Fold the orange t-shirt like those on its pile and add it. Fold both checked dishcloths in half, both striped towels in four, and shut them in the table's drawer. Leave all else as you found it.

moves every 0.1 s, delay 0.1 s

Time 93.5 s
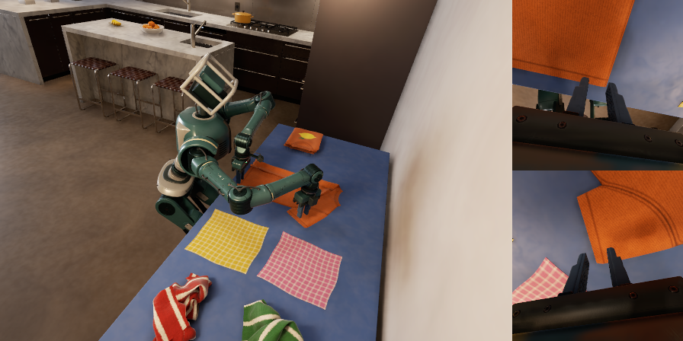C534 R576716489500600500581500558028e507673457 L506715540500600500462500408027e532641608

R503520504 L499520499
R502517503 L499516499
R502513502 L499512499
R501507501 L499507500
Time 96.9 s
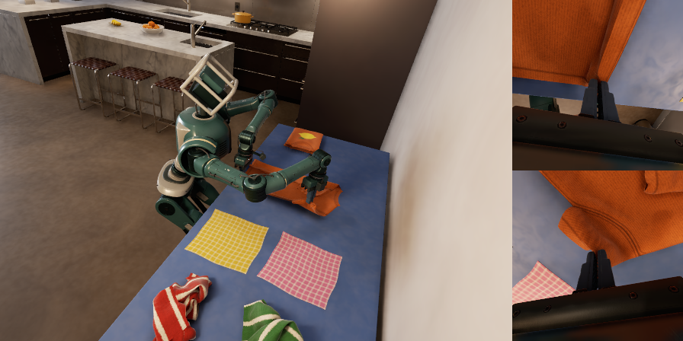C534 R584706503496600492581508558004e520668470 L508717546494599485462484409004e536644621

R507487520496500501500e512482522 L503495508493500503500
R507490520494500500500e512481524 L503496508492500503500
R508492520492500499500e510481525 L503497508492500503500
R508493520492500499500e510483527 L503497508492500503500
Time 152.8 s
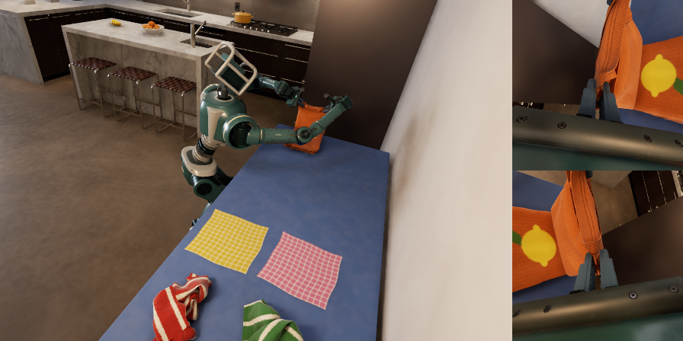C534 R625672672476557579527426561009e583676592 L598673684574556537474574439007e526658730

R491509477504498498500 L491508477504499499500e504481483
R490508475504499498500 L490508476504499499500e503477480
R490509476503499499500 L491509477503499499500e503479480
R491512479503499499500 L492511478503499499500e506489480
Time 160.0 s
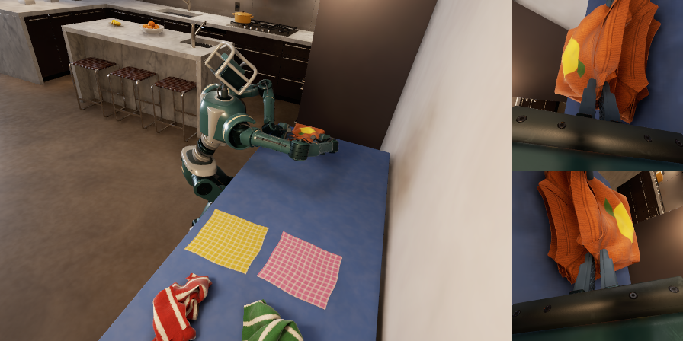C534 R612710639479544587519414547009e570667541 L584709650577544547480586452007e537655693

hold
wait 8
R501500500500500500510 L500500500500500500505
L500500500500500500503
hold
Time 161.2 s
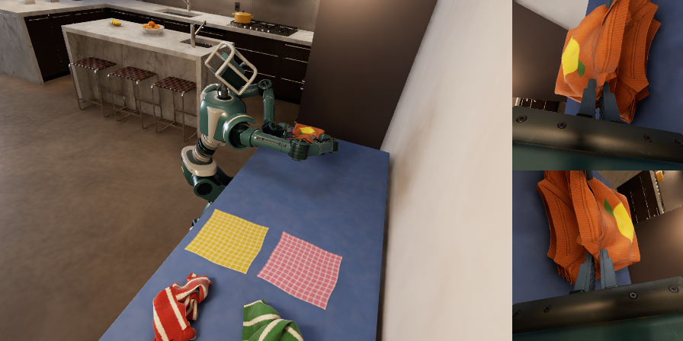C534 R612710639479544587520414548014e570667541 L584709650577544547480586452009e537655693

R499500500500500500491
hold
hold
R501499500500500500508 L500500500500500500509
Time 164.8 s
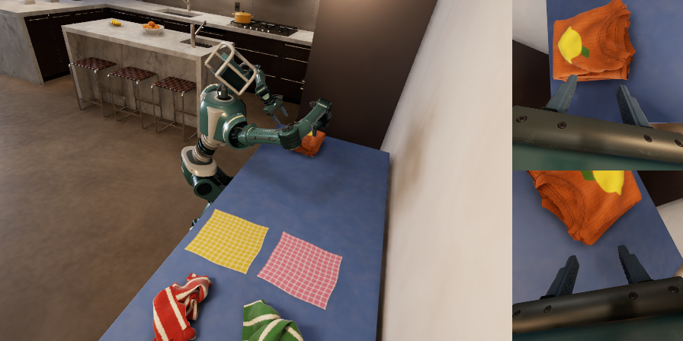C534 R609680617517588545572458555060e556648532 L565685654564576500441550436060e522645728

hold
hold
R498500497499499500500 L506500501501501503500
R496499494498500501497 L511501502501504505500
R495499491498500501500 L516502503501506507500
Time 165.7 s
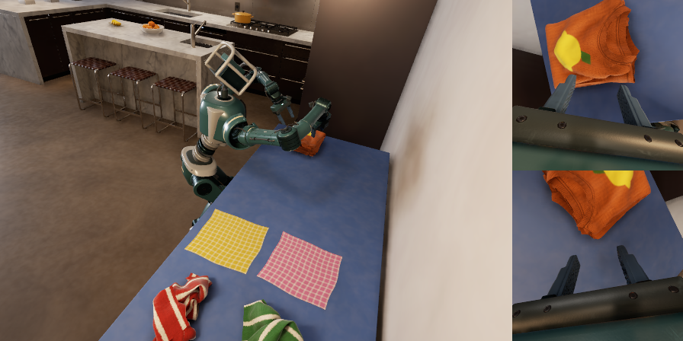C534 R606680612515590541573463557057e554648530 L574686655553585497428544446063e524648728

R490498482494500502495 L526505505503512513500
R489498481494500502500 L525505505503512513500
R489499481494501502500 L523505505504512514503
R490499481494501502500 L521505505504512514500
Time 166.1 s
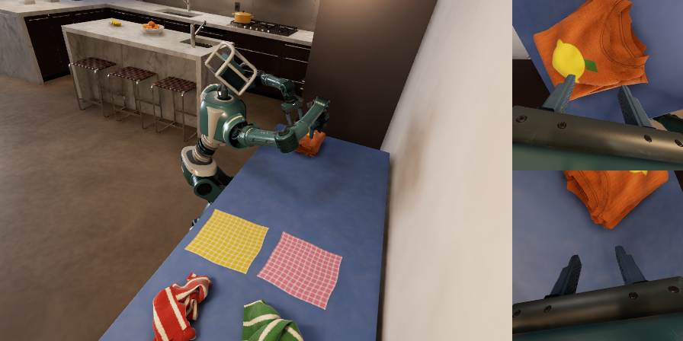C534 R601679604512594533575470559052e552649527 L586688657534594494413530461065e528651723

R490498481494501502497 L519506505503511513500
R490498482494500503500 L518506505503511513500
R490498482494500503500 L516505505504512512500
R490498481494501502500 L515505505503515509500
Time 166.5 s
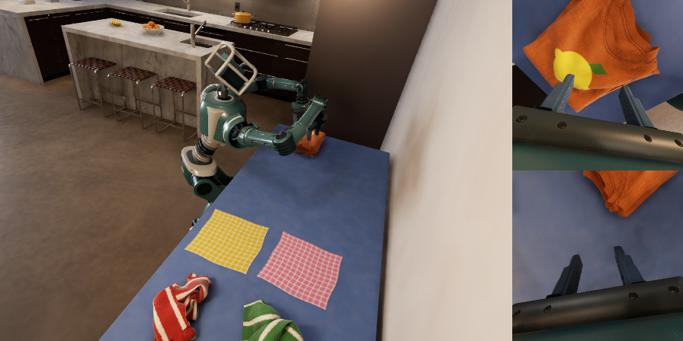C534 R597678596509597524576478561049e550651525 L594690659513599496403512479068e534654711

R489498481494501502496 L515506504502517505503
R489498481494501502500 L515507504502518502500
R490498481494500502500 L514507503502518501500
R490497482494500502500 L512509503501518501500
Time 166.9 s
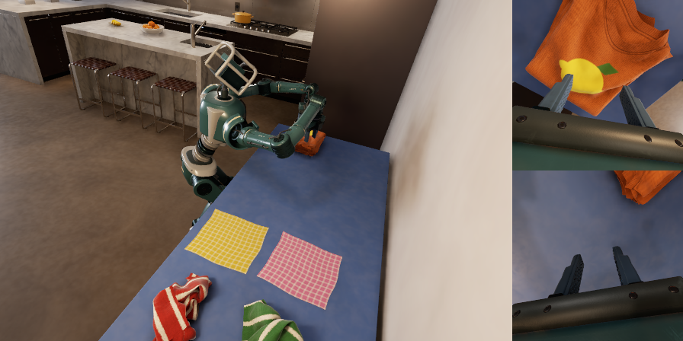C534 R592677587506599515578486561045e548653523 L601693660503600498400503504071e537655699

R490498482494501503497 L510512503501518501500
R490498483495501503500 L507513502501517501500
R491498484495500502500 L504514501501515501500
R492498487495500501500 L502520500501509501500
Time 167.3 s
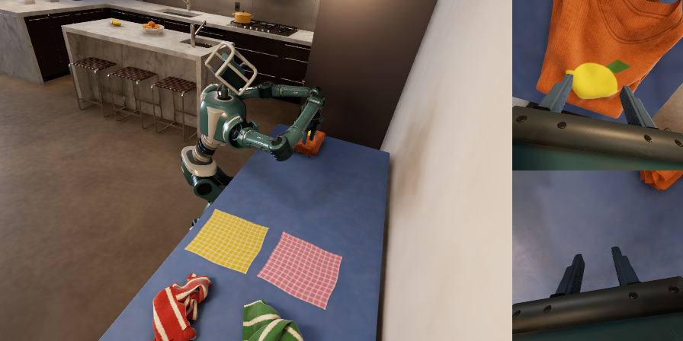C534 R587676580502600507579494561042e546655521 L605698661500600500405500531071e538658691

R494499489496500501500 L501525501500503500500
R495499491497500501500e496500497 L500526500
R496499493498501501500e494496497 L499522500
Re496495499 L500513499500499500497
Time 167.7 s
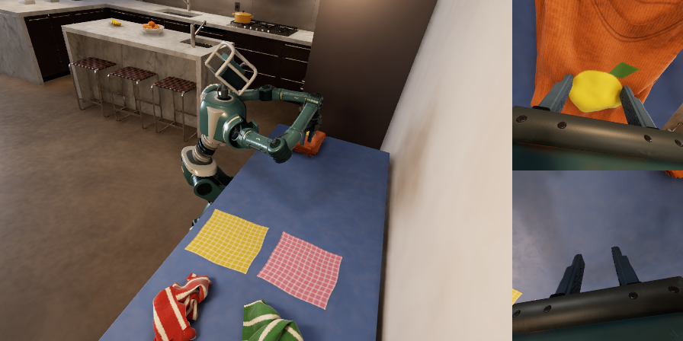C534 R584675574500600501579499561042e544656519 L606708661500600500408500539071e539663694

L500504500500500500496
L500501500500500500500
L500501501500500500503
hold
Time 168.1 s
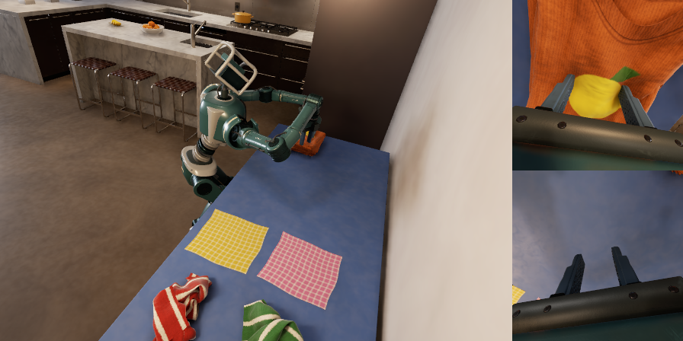C534 R583675574500600500580500560042e543655519 L606711661500600500408500538067e539665695

hold
hold
hold
L500491500
L500480500500500500497
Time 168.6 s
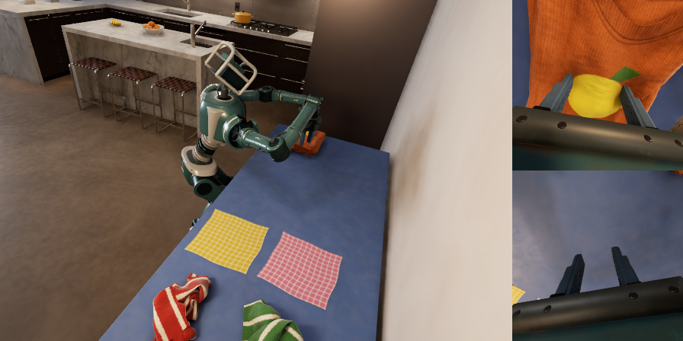C534 R583675574500600500580500560042e543655519 L606711661500600500408500538070e539665695

R500500499 L500471500500499500500
L498466499500498501493
L494465497500497500500
L488467496500495500492
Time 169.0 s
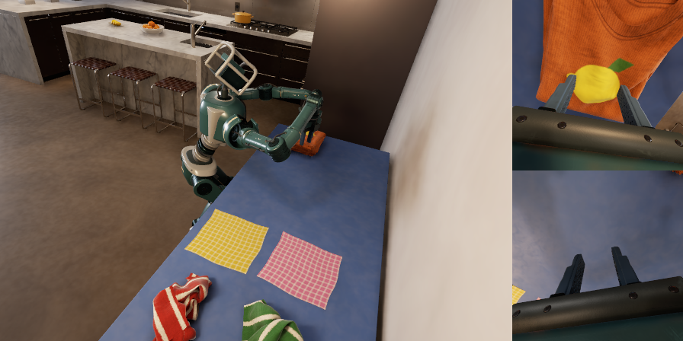C534 R583675573500600500580500560042e543655519 L605700661500600500407500537060e538659691

L480469495500494500500
L472471492500494500492
L466474490500494500500e490481526
L464477489500494500496e487478523
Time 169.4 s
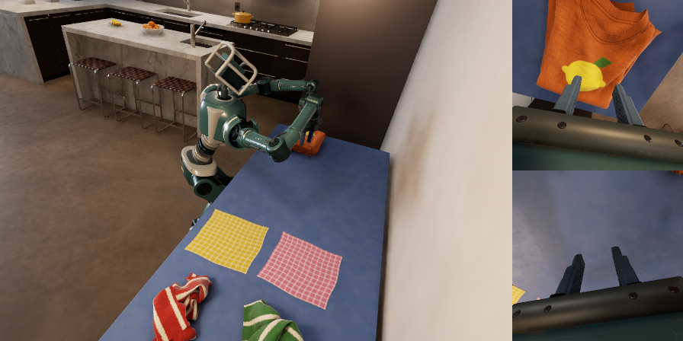C534 R583675573500600500580500560042e543655519 L597686659500600500404500529044e536651698

L467483491500495501500e487479518
L474489493500496501500e489482512
L486495496e494490506
L496499498e498497501
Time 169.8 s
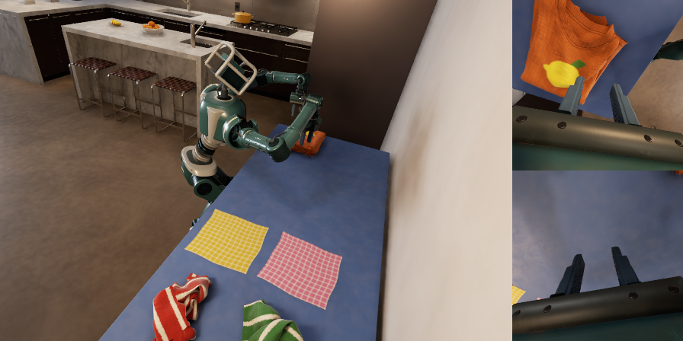C534 R583675573500600500580500560042e543655519 L583678655500600500402500522040e531642706

hold
hold
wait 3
L501500500
hold
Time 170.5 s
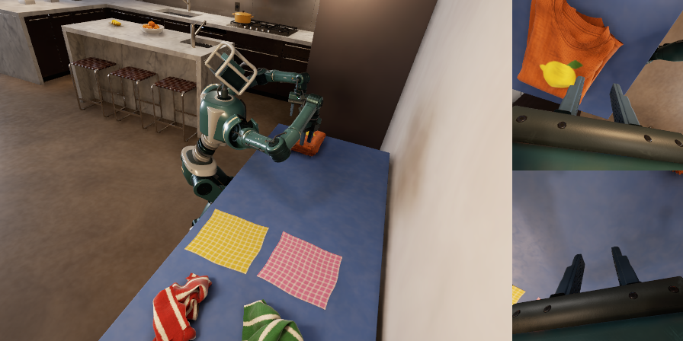C534 R583675573500600500580500560042e543655519 L582678655500600500402500522040e530642706

hold
hold
B499499499
B497496496
B494491491
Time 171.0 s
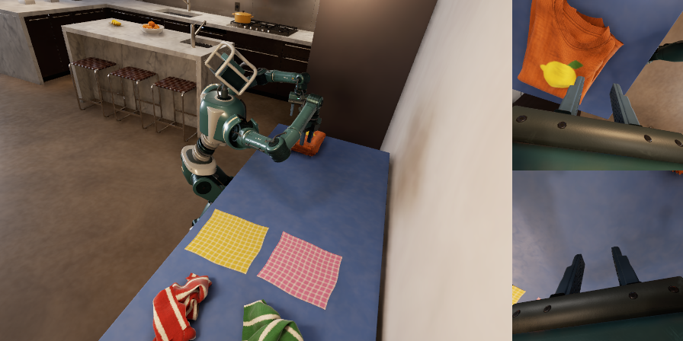C534 R583675573500600500580500560042e543655519 L582678655500600500402500522040e530642706

B491485486
B487481482
B484477479
R499500500 B482474475
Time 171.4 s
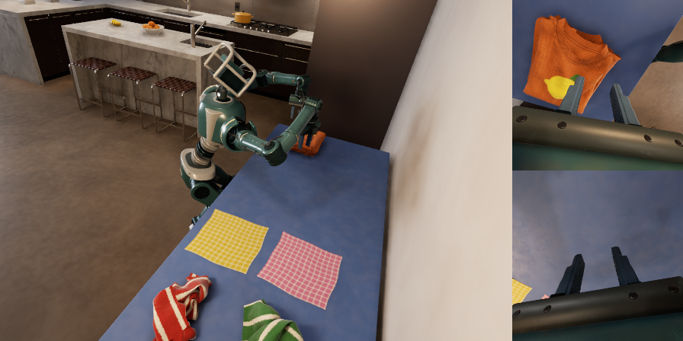C534 R579675562500600500582500557042e537655509 L581678644500600500403500526040e532642697

B480471472
B477468469
B476466467
B475465466
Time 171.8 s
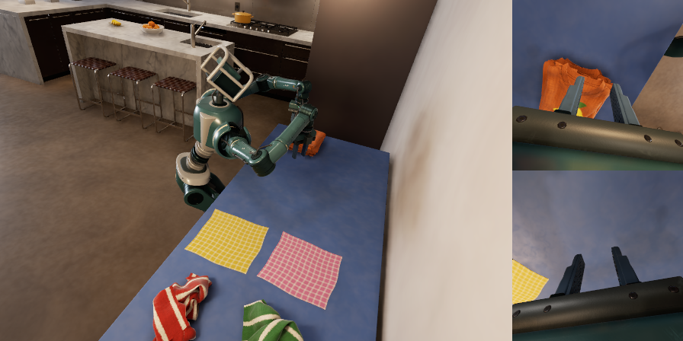C534 R569675538500600500587500550042e523655489 L578678619500600500406500534040e533642676

B475465466
B475465466
B475465466
B476466467
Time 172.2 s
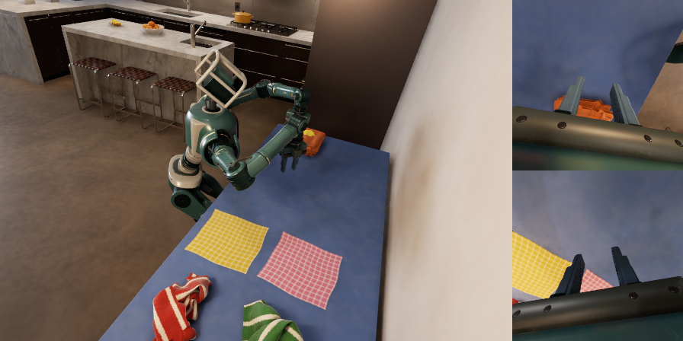C534 R554675510500600500591500541042e503655466 L571678589500600500410500544040e533642651

B478469469
B480471472
B482474475
B484477478
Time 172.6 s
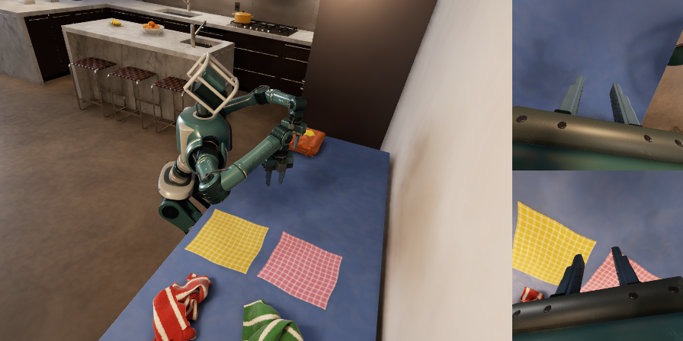C534 R538675486500600500595500532042e482655447 L563678563500600501415500552040e530642628

B487481482
B490486486
B494491491
B497496496
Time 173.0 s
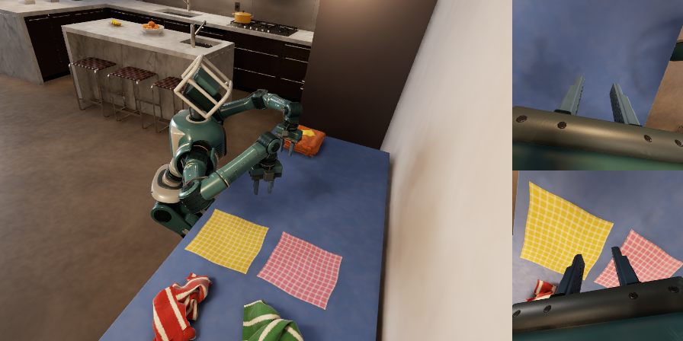C534 R527675472500600501597500526042e469655437 L556678548500600501418500557040e527642615

B499498498
B500496497
B499491493
B498487490
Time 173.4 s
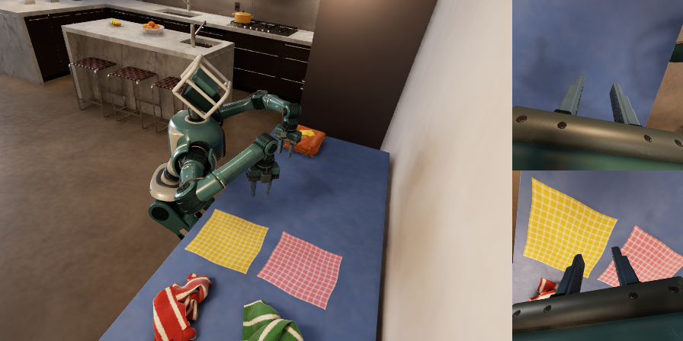C534 R525675470500600500597500525042e467655435 L555678545500600500418500558040e527642612

B497483487
B497479484
B497475481
B496472479
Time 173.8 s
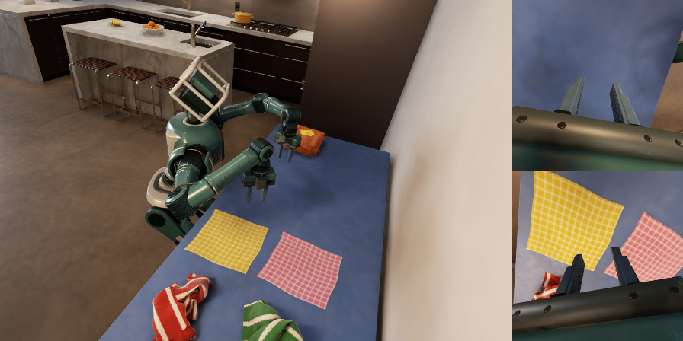C534 R520675460500600500598500521042e461655427 L553678534500600500421500561040e528642602

B495470477
B495468475
B495466474
B495464473
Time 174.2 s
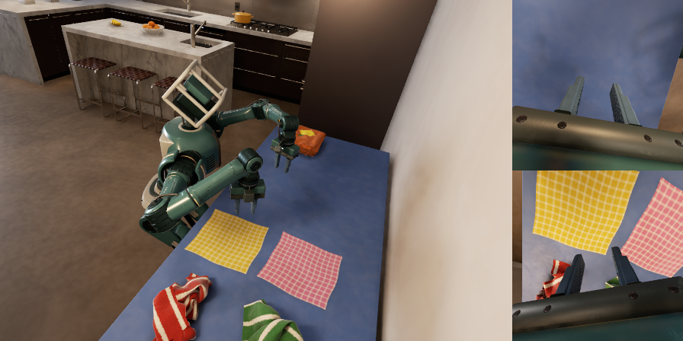C534 R510675441500600500599500514042e449655413 L548678513500600500425500566040e528642583

B494463472
B494463471
B494463471
B495464472
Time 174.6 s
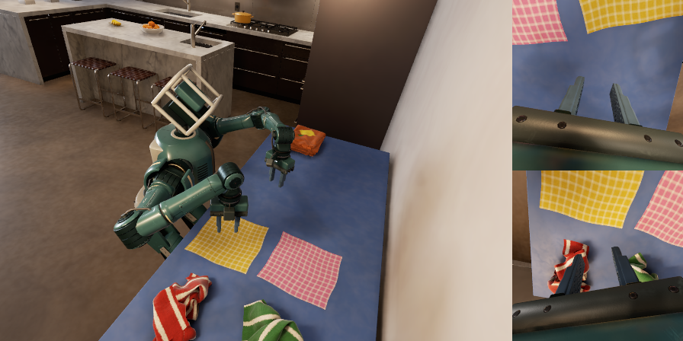C534 R496675420500600500600500506042e432655397 L540678488500600500431500573040e526642559

B495465473
B495466473
B495468475
B495470477
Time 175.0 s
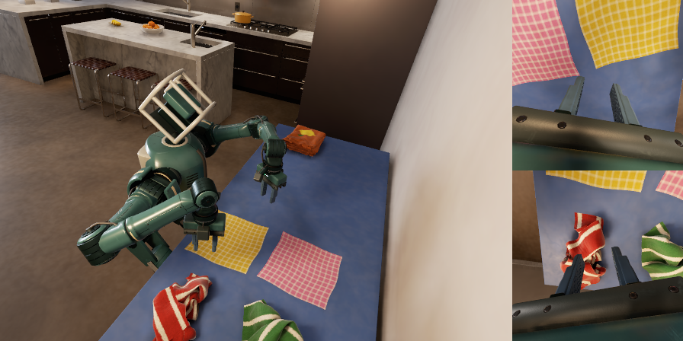C534 R481675400500600500600500497042e415655383 L531678464500600500438500578040e522642537

B496473479
B497476482
B497480485
B497484487
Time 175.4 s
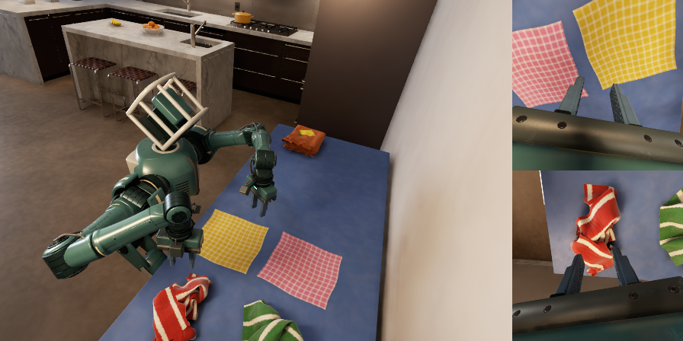C534 R467675386500600500600500491042e401655373 L521678447500600501443500582040e518642519

B498488490
B499491493
hold
hold
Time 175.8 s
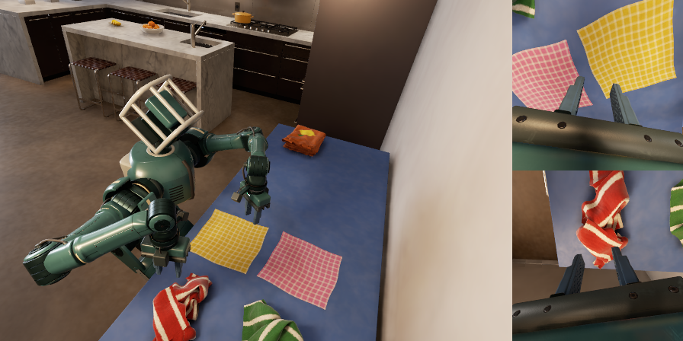C534 R461675380500600500599500487042e394655369 L517678439500600500446500584040e516642511

hold
hold
hold
R502500501500499500500 L503502502500497500503
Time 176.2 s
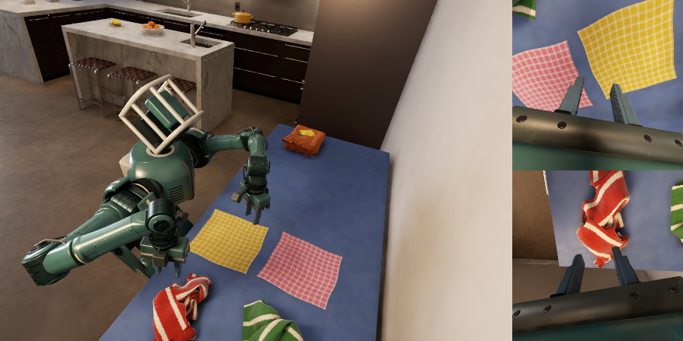C534 R461675380500600500599500487042e394655369 L517678439500600500446500584040e516642511

R505499503500497500500 L506504505499493500508
R507498505499495499500 L510505506499490499500
R508498506499494499500e508498499 L511506507499488499508
R510498506500493499500e511498499 L513508509499486499500
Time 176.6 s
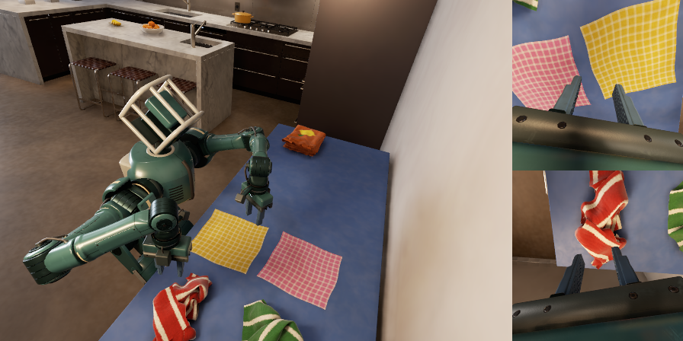C534 R463675381501600500600499492042e395654369 L519679440501600499438501578048e517642513

R513498507500493499500e511494500 L516510511498484499507
R513497508499492499500e511492501 L517510512498482499500
R513497509499491499500 L517509512498481499508
R513497509499491499500 L517510512498481498500
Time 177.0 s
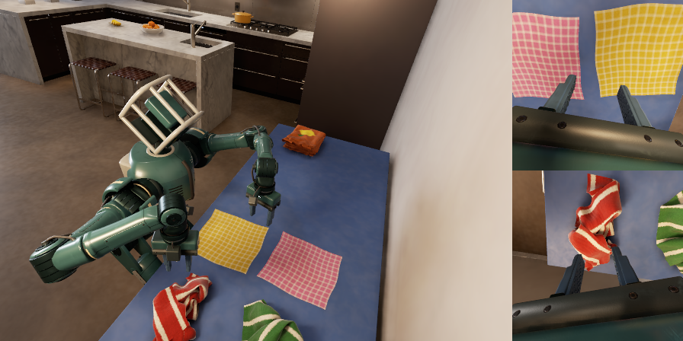C534 R468674384502600499600498503042e400652369 L526683444502600497421504561063e521643519

R514497508499491498500 L518510512498481498508
R514498508499491498500 L518510512498482499500
R513498508499492499500 L518510512498482499508
R513497509499492499500 L518510513499481499500
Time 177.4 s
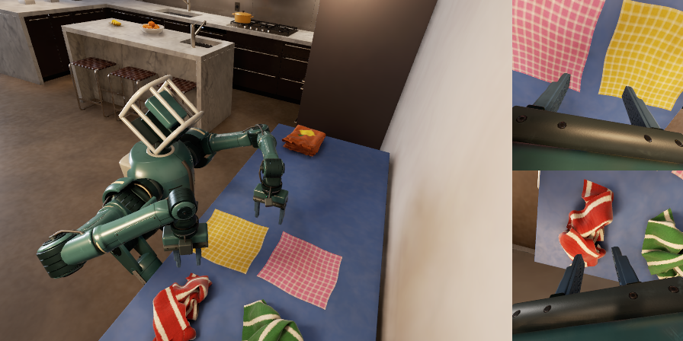C534 R474673387504600498598496517042e405648369 L534687449505600495407507536079e524645526

R513497509500491499500 L517510512499481499508
R513497508500491499500 L517510512498482498500
R514498509499491499500 L518510512498482498507
R513498509499492499500 L517509512498482499500
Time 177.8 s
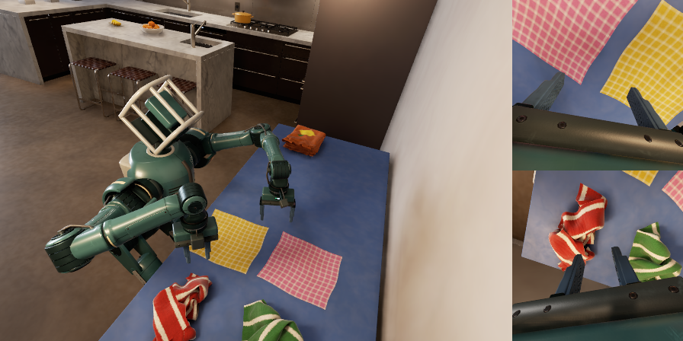C534 R480672391505600498595496530042e410644371 L542692454509599495401509507095e526647531

R512497508499492499500 L516509511498483499505
R511497507500493499500 L514508510499485499500
R509498506500494499500 L512507509499487499503
R507499504499496499500 L510505507499490499500
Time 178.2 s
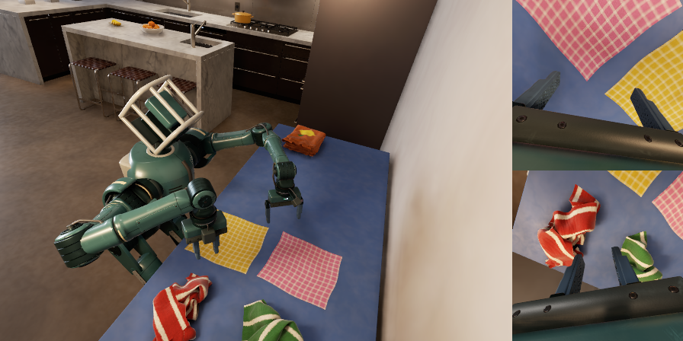C534 R486671395507600497591495542042e415641372 L549696459511599495402510481107e528648535

R505499503499497499500 L507504505499493499500
R503500502 L504502502500496500500
hold
L500500500500500500500
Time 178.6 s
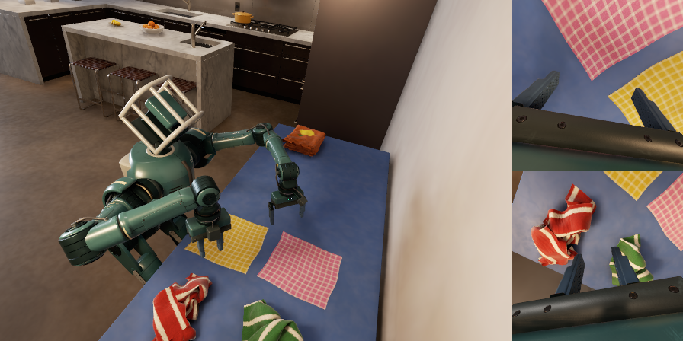C534 R488670396508600496589495546042e416640372 L553698461513599495405510470110e528649537

hold
L500501499
L503504494500500501500
L508508489501500502500
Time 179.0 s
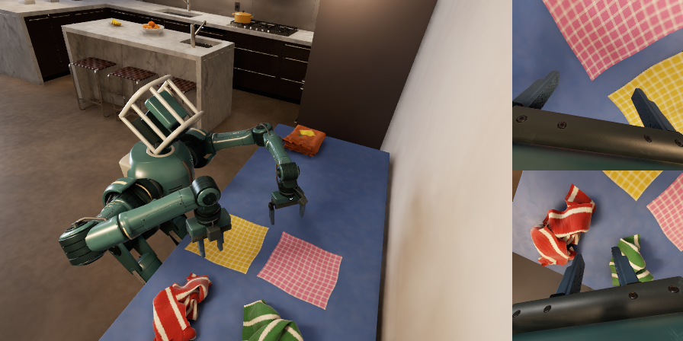C534 R488670396508600496589494546042e416640372 L553698461513599495405510469110e528649537

L511514485502500503500
L513519483502500504500
L512522483501500505500
L511523484501500505500
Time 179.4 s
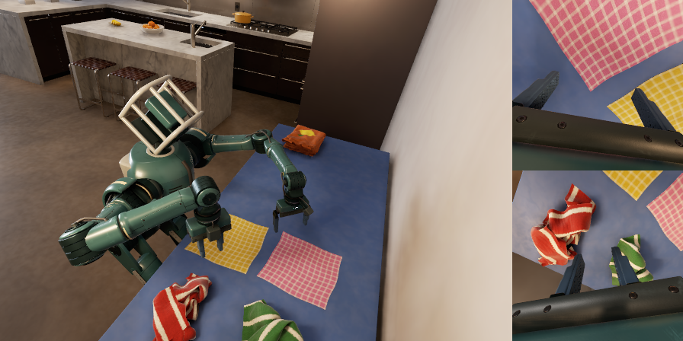C534 R488670396508600496589494546042e416640372 L557703455508600497405507470110e528653527

L509525486502500504500
L508526488502500504500
L506527491
L505526494
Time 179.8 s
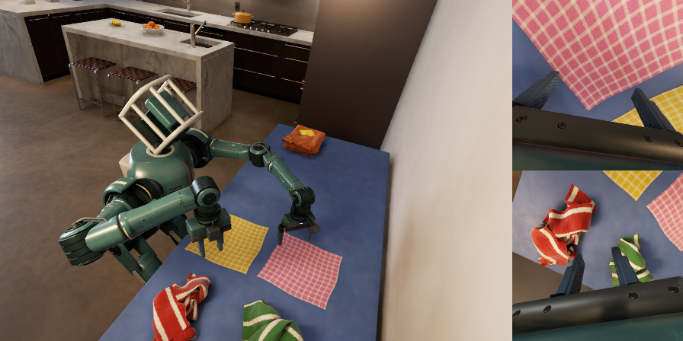C534 R488670396508600496589494546042e416640372 L561714448500600500405500470110e525662514

L504522496
L502517497
L501509499
hold
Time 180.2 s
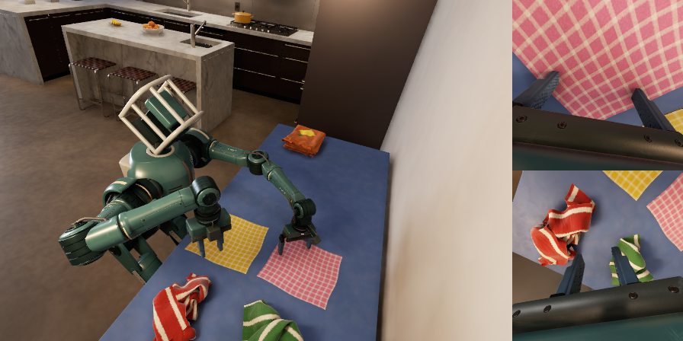C534 R488670396508600496589494546042e416640372 L563724446500600500405500470110e524668511

hold
L503502505
L505502509
L506502513
